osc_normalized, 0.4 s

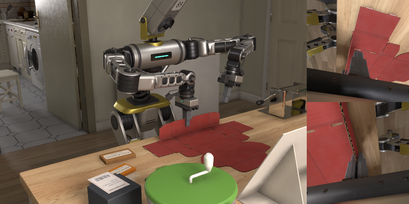R 326 -17 821, 0 0 -100, -100 0 0, 3. L 351 189 898, 0 -26 -97, 100 0 0, 0. Base. Camera 1569 -971 1397, -81 51 -29, 54 84 -3

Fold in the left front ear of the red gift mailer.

[0.000, 0.000, -0.022, 0.000, 0.000, 0.000, 0.99, -0.189, -0.006, -0.160, 0.000, 0.000, 0.000, 1.00, 0.000, 0.000, 0.000]
